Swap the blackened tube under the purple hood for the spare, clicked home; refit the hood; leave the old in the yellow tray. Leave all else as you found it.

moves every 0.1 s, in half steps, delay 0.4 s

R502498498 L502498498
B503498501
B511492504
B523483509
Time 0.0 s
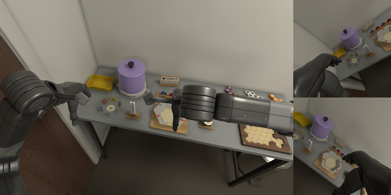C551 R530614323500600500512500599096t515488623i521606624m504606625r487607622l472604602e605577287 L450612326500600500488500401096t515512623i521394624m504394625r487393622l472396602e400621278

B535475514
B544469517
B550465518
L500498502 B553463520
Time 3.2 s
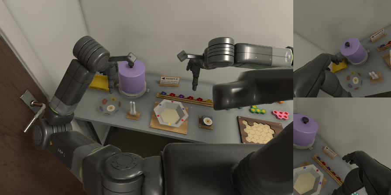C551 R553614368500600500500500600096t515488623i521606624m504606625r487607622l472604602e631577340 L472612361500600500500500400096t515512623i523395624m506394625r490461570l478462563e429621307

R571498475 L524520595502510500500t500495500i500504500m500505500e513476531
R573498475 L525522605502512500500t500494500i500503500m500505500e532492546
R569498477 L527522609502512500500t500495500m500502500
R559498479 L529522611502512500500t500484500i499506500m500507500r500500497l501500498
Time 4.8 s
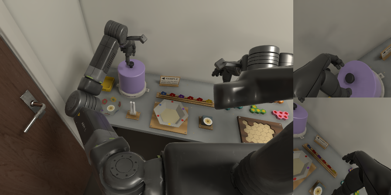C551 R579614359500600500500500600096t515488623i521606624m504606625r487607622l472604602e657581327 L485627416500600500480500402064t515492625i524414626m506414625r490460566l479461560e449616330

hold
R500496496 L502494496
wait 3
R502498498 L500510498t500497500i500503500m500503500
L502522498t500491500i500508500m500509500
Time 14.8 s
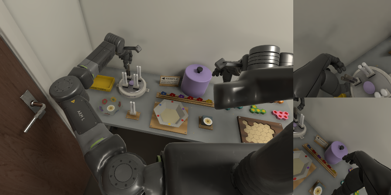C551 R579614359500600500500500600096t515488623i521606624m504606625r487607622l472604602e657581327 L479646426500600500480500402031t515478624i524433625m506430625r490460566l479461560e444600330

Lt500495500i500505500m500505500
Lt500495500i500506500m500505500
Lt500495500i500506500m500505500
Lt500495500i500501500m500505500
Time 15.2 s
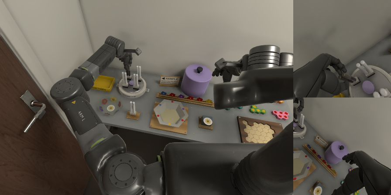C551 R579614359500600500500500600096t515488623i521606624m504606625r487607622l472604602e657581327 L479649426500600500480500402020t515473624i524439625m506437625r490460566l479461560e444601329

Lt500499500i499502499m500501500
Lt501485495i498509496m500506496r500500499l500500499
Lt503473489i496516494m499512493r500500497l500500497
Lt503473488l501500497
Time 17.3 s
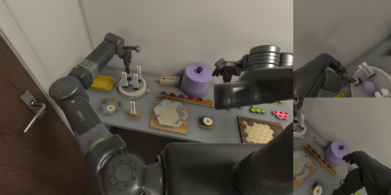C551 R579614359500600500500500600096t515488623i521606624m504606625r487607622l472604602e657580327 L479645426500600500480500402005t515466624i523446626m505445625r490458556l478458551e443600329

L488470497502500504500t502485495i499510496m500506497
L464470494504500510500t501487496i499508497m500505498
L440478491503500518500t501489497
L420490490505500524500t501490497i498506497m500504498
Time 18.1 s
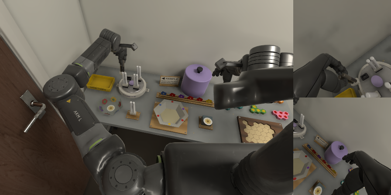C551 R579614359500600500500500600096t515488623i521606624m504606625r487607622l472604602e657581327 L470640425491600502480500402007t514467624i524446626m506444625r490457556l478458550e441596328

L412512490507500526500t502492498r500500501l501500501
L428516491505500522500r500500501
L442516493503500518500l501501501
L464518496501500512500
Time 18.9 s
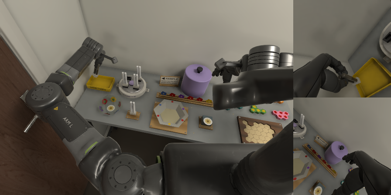C551 R579614359500600500500500600096t515488623i521606624m504606625r487607622l472604602e657581327 L437645423460591508480500402007t515467625i524445626m507444626r490457557l479459552e432597319

hold
hold
hold
L504498498
hold
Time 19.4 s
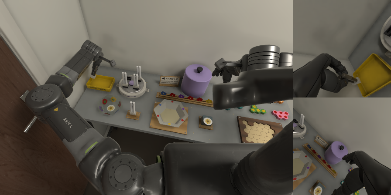C551 R579614359500600500500500600096t515488623i521606624m504606625r487607622l472604602e657581327 L435648423458591509480500402007t515467625i524445626m507444626r490458558l479459552e432598319

L504496498
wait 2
L500508500
L496520504
L494534506
L494536506500502500500
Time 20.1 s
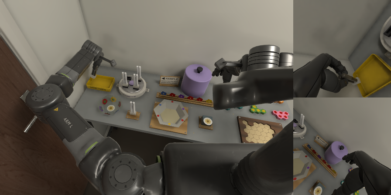C551 R579614359500600500500500600096t515488623i521606624m504606625r487607622l472604602e657581327 L435648423458591509480500402007t515467625i524445626m507444626r490458558l479459552e432598319

L496534502
L498528500
L502520498
L504516496
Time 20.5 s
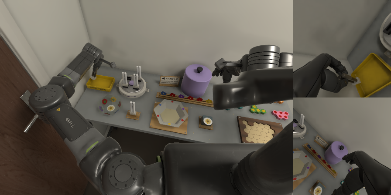C551 R579614359500600500500500600096t515488623i521606624m504606625r487607622l472604602e657581327 L434653424459591509480500402007t515467625i524445626m507444626r490458558l479459552e433600320

L506508496502500496500
L512506495502500492500
L518510493503502486500
L526514491503502480500t502491498m499504498r500500499
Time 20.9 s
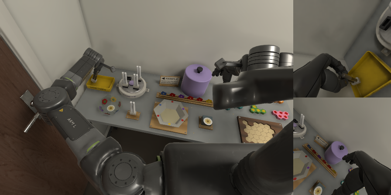C551 R579614359500600500500500600096t515488623i521606624m504606625r487607622l472604602e657581327 L433659424459591509479500402007t515467625i524445626m507444626r490458558l479459552e434603320

L526518491503502478500t502490497l500499499e492506490
L525520489503502478500r500500498
L522520491503502478500t502491497
L522522491503502478500t501492498m500502499
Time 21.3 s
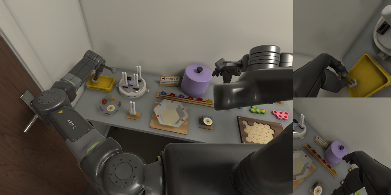C551 R579614359500600500500500600096t515488623i521606624m504606625r487607622l472604602e657581327 L437660423465593511478503403007t515467625i524445626m506444625r490458558l479459552e433604319

L520520493505502478500t501492498r500500501l500500501
L516522493505502480500
L512520495503502478500i499505499l501501501
L512522495503502478500t500492498
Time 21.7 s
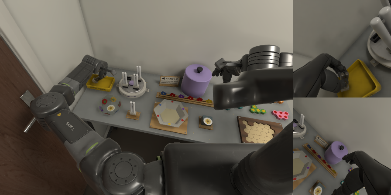C551 R579614359500600500500500600096t515488623i521606624m504606625r487607622l472604602e657581327 L442665422479597513478508403007t516467624i524445626m506445625r490458557l478458551e431605317

L508524494505500478500
L504528494505500480500
L502524496503500482500
L502520498503500484500
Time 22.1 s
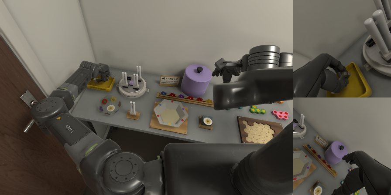C551 R579614359500600500500500600096t515488623i521606624m504606625r487607622l472604602e657581327 L445670421494599515478514403008t516467625i525444627m506444625r490458558l478459552e431609315

L502514498503500486500
L502510498502500490500
L502504498
hold
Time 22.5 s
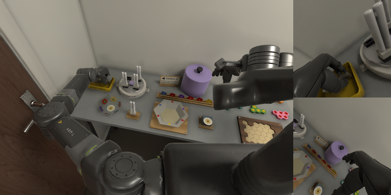C551 R579614359500600500500500600096t515488623i521606624m504606625r487607622l472604602e657581327 L447676421507598518480519404008t515467625i525445627m506444625r490458558l479459552e431614314

hold
Lt501493498
Lt500498500i500502500m500501500
Lt500501500i500499500m500499500
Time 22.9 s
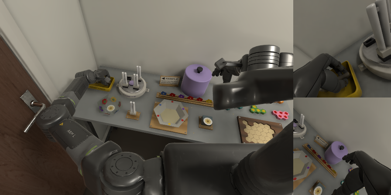C551 R579614359500600500500500600096t515488623i521606624m504606625r487607622l472604602e657581327 L447678421513597519481521404008t515467625i525445627m506444625r490458558l479459552e432617313

Lt500501500i500499500m500499500
Lt500502500i499498500m500498500
Lt500502500i500497500m500497500
Lt500506500i500493500m500494500r500501501l500500501
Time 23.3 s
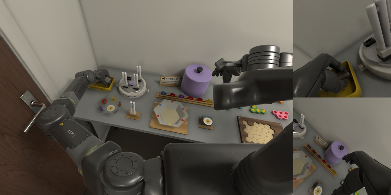C551 R579614359500600500500500600096t515488623i521606624m504606625r487607622l472604602e657581327 L447678421513597519481521404009t515468625i525444627m506444625r490458558l479459552e432617313

Lt500512500i499488499m500489500r500500502l500501504
Lt500519499i499485499m500485500r500500502l500501503
Lt500520499i500487499m500488500r500503504l500500503
Lt500517498i500492499m500490500r500502504l500500503
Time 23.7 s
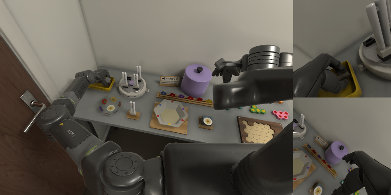C551 R579614359500600500500500600096t515488623i521606624m504606625r487607622l472604602e657581327 L447678421513597519481521404013t515470625i524442627m506441625r490458558l479459552e432617313

Lt500512499m501492501r500502503l500500502
Li500499500m501490502r500500502l500500502
L502502496t500503501m500492502r500499503l501501502
L502502494t500500501m500495501r500499502
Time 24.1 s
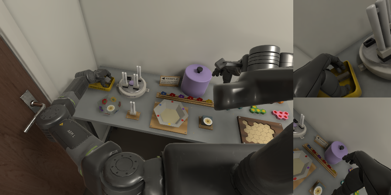C551 R579614359500600500500500600096t515488623i521606624m504606625r487607622l472604602e657581327 L447677421513597519481521404042t515485624i524425626m506429624r490460562l478460556e431617313

L502492496t500499501
L502478496t500497501m500497501
L504450496t500498500i500502499m500500501
L504426492498500500500t500493499i500504499m500503499r500500498l500500498e480458491
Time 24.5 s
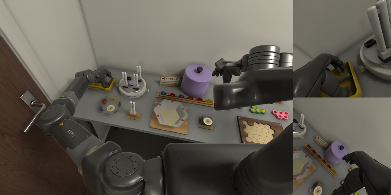C551 R579614359500600500500500600096t515488623i521606624m504606625r487607622l472604602e657581327 L447677421513597520482522404047t515487624i524423626m506427624r490460566l479461559e431617313

L511404486t500498500i500499500m500499500r500500501l500499500
L517396477498500502500i500498500m500498500r500500501l500500501
L530398461496500504500r500500501l500500501
L540406448494500504500
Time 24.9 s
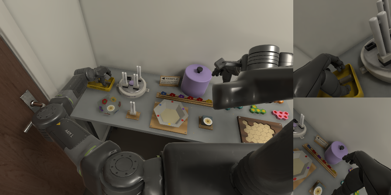C551 R579614359500600500500500600096t515488623i521606624m504606625r487607622l472604602e657581327 L447671420513597519481521404044t515484624i524425625m506424625r490460566l479461560e430615313

L551420436494500504500
L555430430494500504500
L562444423492502504500
L564456419492502504500
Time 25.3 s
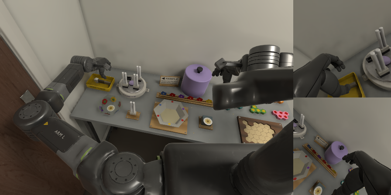C551 R579614359500600500500500600096t515488623i521606624m504606625r487607622l472604602e657581327 L451652415511598517481519404044t515483625i524424625m506423625r490460566l479461560e425605308

L568482415490502506500e485482471
L568504413490500506500
L570518413490500506500
L570520411490500506500
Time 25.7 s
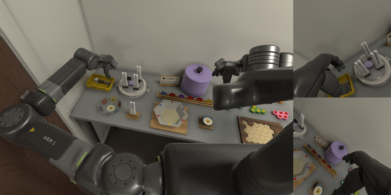C551 R579614359500600500500500600096t515488623i521606624m504606625r487607622l472604602e657581327 L462639401508599513480514403044t515483625i524424625m506423625r490460566l479461560e420599301

L568520413492500506500
L564520417492500506500
L553520432492502504500
L540518450494502504500
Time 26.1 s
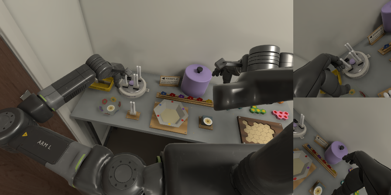C551 R579614359500600500500500600096t515488623i521606624m504606625r487607622l472604602e657581327 L475640384504600507480508402044t515483625i524424625m506423625r490460566l479461560e418597296

L526520467
L517518481498500502500
L508512490
L504502496
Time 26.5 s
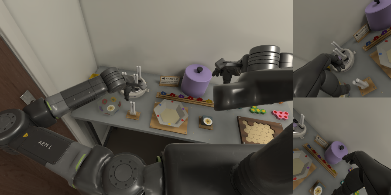C551 R579614359500600500500500600096t515488623i521606624m504606625r487607622l472604602e657581327 L487644368501600502480502402044t515483625i524424625m506423625r490460566l479461560e417598296

hold
hold
hold
hold
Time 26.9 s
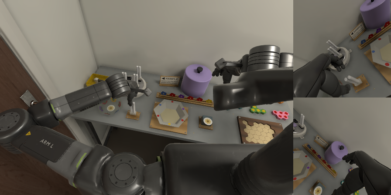C551 R579614359500600500500500600096t515488623i521606624m504606625r487607622l472604602e657581327 L489648365500600501480501402044t515483625i524424625m506423625r490460566l479461560e418599297

L500498500
L498500500
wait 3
L502512500t500494500i500504501m500505500
L500528500
L500538500t500495500i500504500m500505500
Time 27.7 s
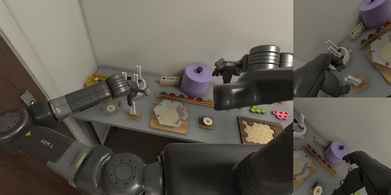C551 R579614359500600500500500600096t515488623i521606624m504606625r487607622l472604602e657581327 L489648365500600501480501402044t515483625i524424625m506423625r490460566l479461560e418599297

L500536500t500495500i500506500m500505500
L502528500t500496500i500506500m500505500
L502518498t500495500i500505500m500505500
Lt500495500i500506500m500505500
Lt500495500i500506500m500505500
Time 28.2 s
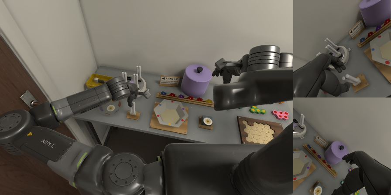C551 R579614359500600500500500600096t515488623i521606624m504606625r487607622l472604602e657581327 L489653365500600501480500402034t515477625i524427626m506428625r490460566l479461560e418600297

Lt500495500i500506500m500505500
Lt500495500i500506500m500505500
Lt500495500i500506500m500505500
Lt500495500i500506500m500505500
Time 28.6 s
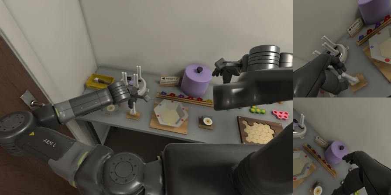C551 R579614359500600500500500600096t515488623i521606624m504606625r487607622l472604602e657581327 L489657365500600501480501402024t515473625i524433626m506434625r490460566l479461560e418602297

Lt500499499i500501499m500505500
Lt500495498i499503498m500501499
Lt501490497i499505498m500502498r500500498l500500498
Lt501485495i498507498m500504497r500500497l501500497
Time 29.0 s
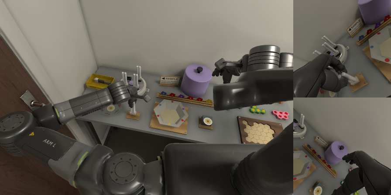C551 R579614359500600500500500600096t515488623i521606624m504606625r487607622l472604602e657581327 L489657365500600501480501402010t515466625i524442626m506441625r490460566l479461560e418602297

Lt501485495r500500497
Li498508498m499506498r500500497l501499497
Lt502487496r500500497
L500492500i499508497r500500497l500500498
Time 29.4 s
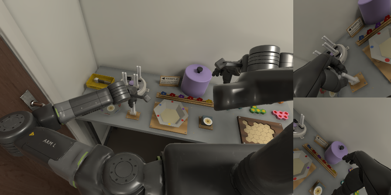C551 R579614359500600500500500600096t515488623i521606624m504606625r487607622l472604602e657581327 L489657365500600501480501402008t515466624i524443625m506442625r490460566l478461559e418602297

L500480500r500500497l500500498
L500458506e500480504
L499436514m500505497r500499497l500499498
L497420530
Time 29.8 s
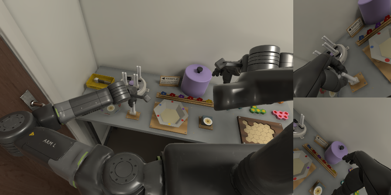C551 R579614359500600500500500600096t515488623i521606624m504606625r487607622l472604602e657581327 L489657365500600501480501402007t515465624i524443626m506442625r490460562l479460556e418602297

L494412548
L493410564r499499499l500499498
L493412572
L491416576
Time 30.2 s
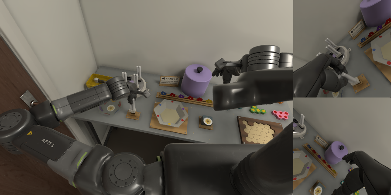C551 R579614359500600500500500600096t515488623i521606624m504606625r487607622l472604602e657581327 L489650367500600501480501402007t515465624i524444626m506443625r490460559l479460553e418599297

L489418576r500498499
L488424580e534472550
L488432586e538468550
L486448593
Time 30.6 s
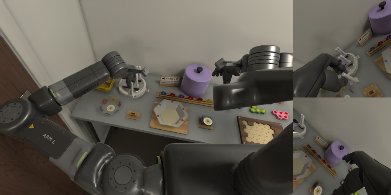C551 R579614359500600500500500600096t515488623i521606624m504606625r487607622l472604602e657581327 L487633378500600500480500402007t515465624i524444626m506443625r490459557l478459551e421595304

L485466601
L485496601
L486526597
L488560580
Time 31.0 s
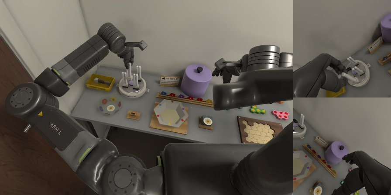C551 R579614359500600500500500600096t515488623i521606624m504606625r487607622l472604602e657581327 L484618395500600500480500402007t515465624i524444626m506443625r490457556l478458551e428589314

L489586556502498500500
L492598534e513538513
L495596522
L499580514
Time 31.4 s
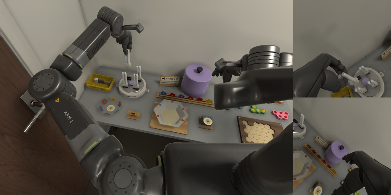C551 R579614359500600500500500600096t515488623i521606624m504606625r487607622l472604602e657581327 L481616415500600500479500402007t515465624i524444626m506443625r490457556l478458551e439588325

L500558506
L500538502
L500524498
L500514498
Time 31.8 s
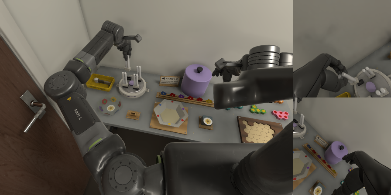C551 R579614359500600500500500600096t515488623i521606624m504606625r487607622l472604602e657581327 L480634424500600500480500402007t515465624i524444626m506443625r490457556l478458551e443595329

hold
hold
hold
hold
